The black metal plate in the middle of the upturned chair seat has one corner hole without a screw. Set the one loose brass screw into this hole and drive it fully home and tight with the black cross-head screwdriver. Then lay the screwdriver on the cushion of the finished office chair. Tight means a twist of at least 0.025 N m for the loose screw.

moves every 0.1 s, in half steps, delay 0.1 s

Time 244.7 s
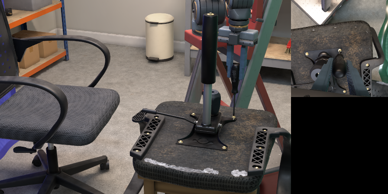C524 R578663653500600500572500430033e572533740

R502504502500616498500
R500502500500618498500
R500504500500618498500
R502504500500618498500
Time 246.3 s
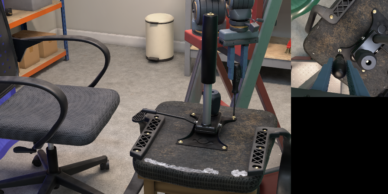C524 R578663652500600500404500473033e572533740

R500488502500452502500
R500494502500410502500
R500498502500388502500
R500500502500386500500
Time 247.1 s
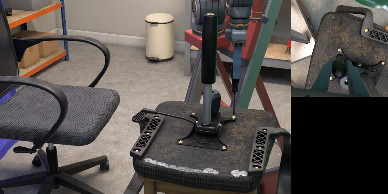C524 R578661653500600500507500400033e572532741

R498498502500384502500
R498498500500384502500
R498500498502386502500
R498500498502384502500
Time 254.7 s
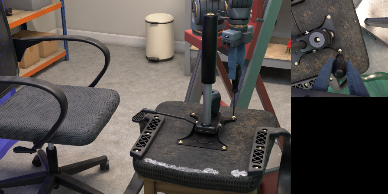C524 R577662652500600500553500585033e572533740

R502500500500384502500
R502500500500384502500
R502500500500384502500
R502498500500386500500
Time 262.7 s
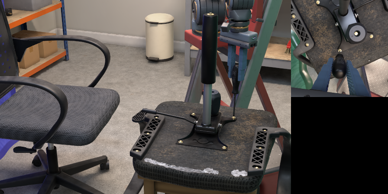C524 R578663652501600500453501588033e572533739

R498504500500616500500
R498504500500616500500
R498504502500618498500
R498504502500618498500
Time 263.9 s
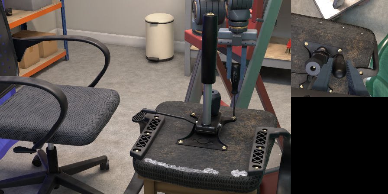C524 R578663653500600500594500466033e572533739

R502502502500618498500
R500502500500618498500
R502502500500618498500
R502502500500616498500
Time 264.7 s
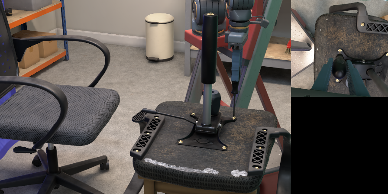C524 R578663653501600500456501410033e572533739

R500502498500616500500
R500502498500608500500
R498502498500568500500
R500502500498528500500
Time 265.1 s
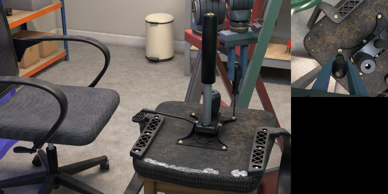C524 R578663652500600500404501471033e572533739

hold
R500502500500500502500
hold
hold
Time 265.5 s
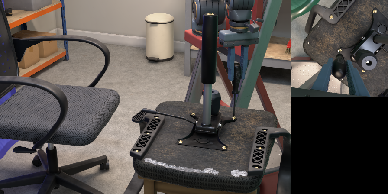C524 R578663652500600500404500473033e572533739

R500496502
R500490502500492500500
R500488502500452502500
R500494500500410502500
R500498502500390502500
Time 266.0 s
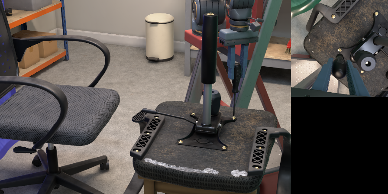C524 R578662653500600500412500452033e572533740

R500498502500386500500
R500498502500384500500
R498500502502384502500
R498500502500386502500
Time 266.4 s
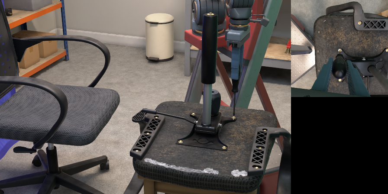C524 R578662653500600500477500403033e572532740

R498498502500386502500
R496498501500384502500
R498500500502386502500
R498500500502386502500
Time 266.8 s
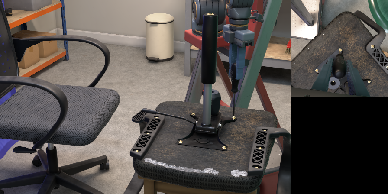C524 R578662653500600500556500417033e572532741

R498500498500384502500
R498500498500384500500
R498500498500384500500
R498498498500384502500
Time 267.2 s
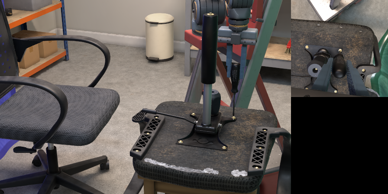C524 R577662653500600500599500486033e572533740

R498498498500384502500
R500500498500386502500
R500500498500386502500
R502500498500386502500
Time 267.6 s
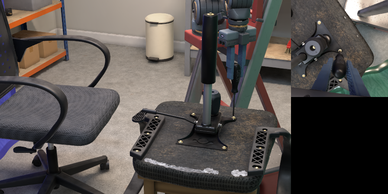C524 R577662652500600500576500565033e572533740

R502500498500384502500
R502500498500386502500
R502498498500386500500
R502498498500384500500
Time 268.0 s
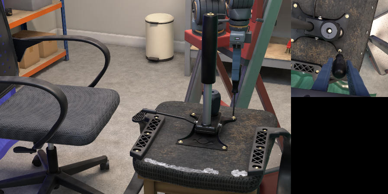C524 R578662652500600500504500600033e572533739

R502500500500384502500
R502500500500384502500
R502500502500384502500
R502500502500386500500
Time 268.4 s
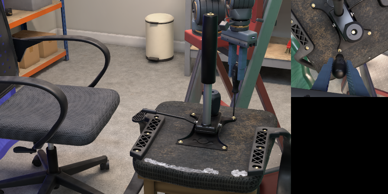C524 R578662652500600500428500569033e572533739

R502500502500392500500
R500504500500432500500
R500510500500480500500
R500510500500542500500
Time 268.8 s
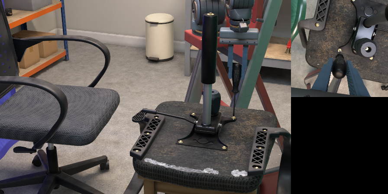C524 R578663652500600500401500517033e572533739

R498504500500588500500
R498504500500612500500
R496504499500616498500
R496504499500616498500
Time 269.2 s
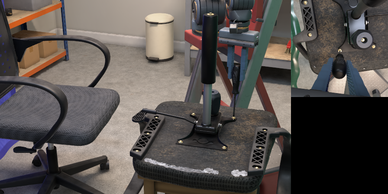C524 R578663652500600500428500570033e572533739

R498504502500618500500
R498504502500616500500
R498504502500616500500
R498504502500618498500
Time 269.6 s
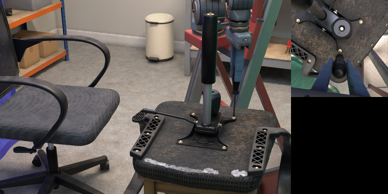C524 R578663652500600500493500600033e572533739

R498504502500618500500
R498504502500618498500
R500504502500618498500
R500504502500618500500
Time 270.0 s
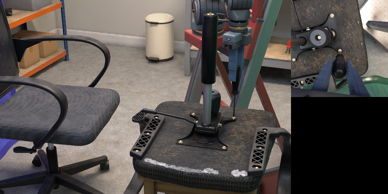C524 R577664652501600500577500564033e572533739

R500504502500618500500
R500504502500616498500
R500504502500618498500
R502504502500618500500
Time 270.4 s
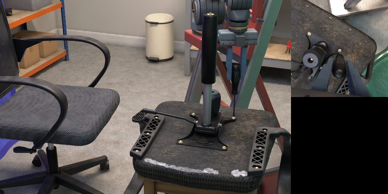C524 R577664653501600500599499486033e572533739

R502504502500618500500
R502504502500616500500
R502502500500618498500
R502504500500618498500
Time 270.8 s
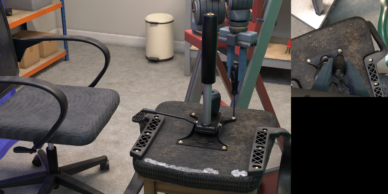C524 R578664653500600500556500417033e572533740

R502502498500618498500
R502502498500616498500
R500502498500618498500
R500502498500616500500
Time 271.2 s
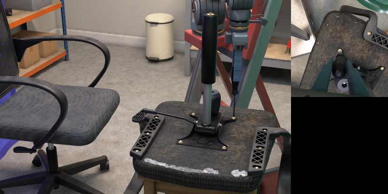C524 R578664653500600500475500403033e572533739

R500502498500616500500
R500502498500616500500
R498502500500610500500
R498502500500570500500
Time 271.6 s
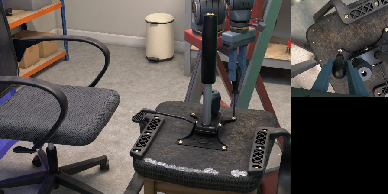C524 R578664652500600500412501453033e572533739

hold
R500502500500504502500
hold
hold
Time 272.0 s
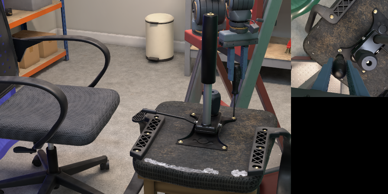C524 R578664652500600500404500473033e572533739

R500496500
R500490502500492500500
R500488502500454500500
R500494502500412502500
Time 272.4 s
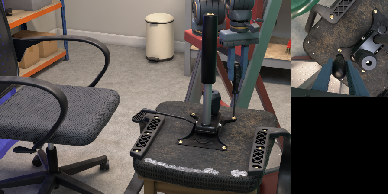C524 R578663653500600500404500471033e572533739

R500498502500390502500
R500498502500384500500
R498498502500386500500
R498500502500386502500
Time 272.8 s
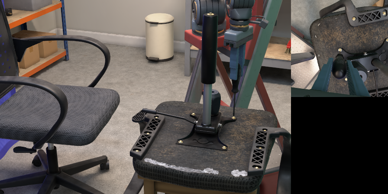C524 R578662653500600500457500410033e572532740

R498500502500384502500
R498500500500384502500
R496498499500386502500
R498498500500386502500
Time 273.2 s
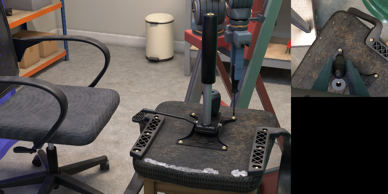C524 R578662653500600500538500408033e572532740

R498500500502386502500
R498500500502384502500
R498500498500384502500
R498498498500386500500
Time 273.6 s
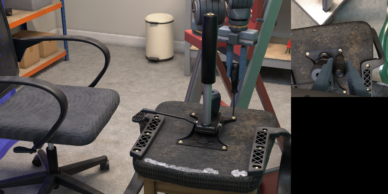C524 R577662653500600500594500466033e572533740

R500500498500386502500
R500500498500384502500
R500498498500384502500
R500498498500384502500
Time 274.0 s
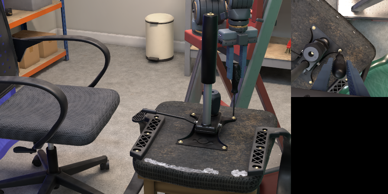C524 R577662652500600500593500538033e572533740

R502500498500384502500
R502500498500386502500
R502500498500384502500
R502500500500384500500
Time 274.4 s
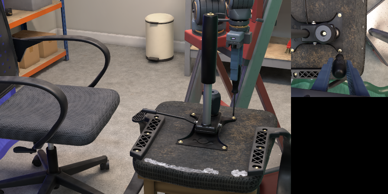C524 R578662652500600500534500594033e572533739

R502500500500386500500
R502498500500386502500
R502498500500384502500
R502500500500384502500
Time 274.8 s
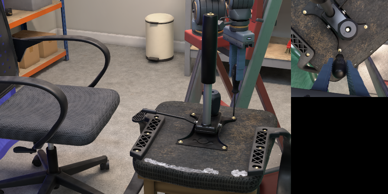C524 R578662652500600500453500588033e572533739

R502500502500384500500
R502500502500392500500
R500506502500430500500
R500512500500480500500
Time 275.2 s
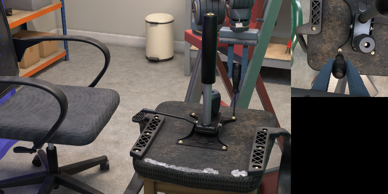C524 R578663652500600500402500519033e572533739

R500508500500542500500
R498504500500590500500
R498504500500612498500
R496504499500616498500
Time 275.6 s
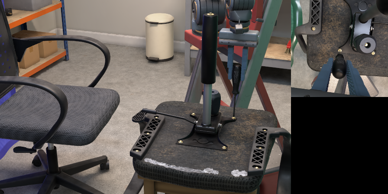C524 R578664652500600500415500553033e572533739

R498504500500616500500
R498504500502618500500
R498504500502620500500
R496504501500616498500
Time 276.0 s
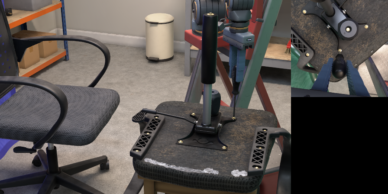C524 R578664652500600500483500599033e572533738

R497504504500616500500
R498504502500618500500
R498504502502618500500
R498504502500620498500
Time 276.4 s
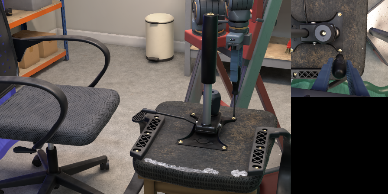C524 R578664652500600500561500579033e572533739

R499504504500618498500
R500504502500618500500
R500504502502616498500
R500504502502616498500
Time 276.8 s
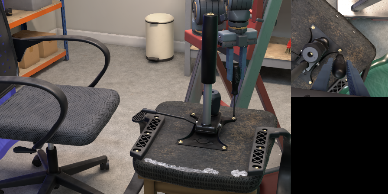C524 R577664653500600500600500507033e572533739

R502504502500618498500
R502504502500618500500
R502504502500618498500
R502504500500618498500
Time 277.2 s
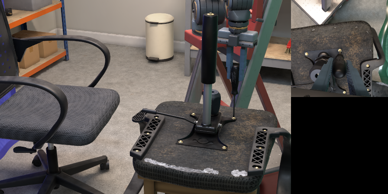C524 R578664653500600500572500431033e572533740

R502504500500618498500
R502504500500618498500
R502504500500618498500
R502504498500618498500
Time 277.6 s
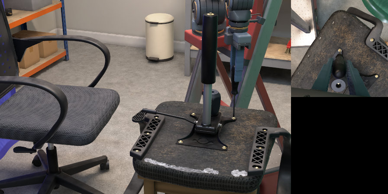C524 R578664653500600500497500400033e572533739

R502504498500618498500
R500504498500618498500
R500504498500618498500
R500504498500612500500
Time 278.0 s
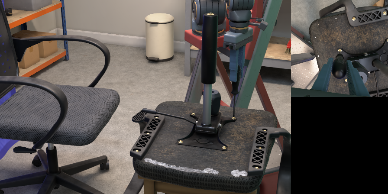C524 R578664653501600500424501436033e572533739

R500504500500572500500
hold
R498504500500506500500
hold
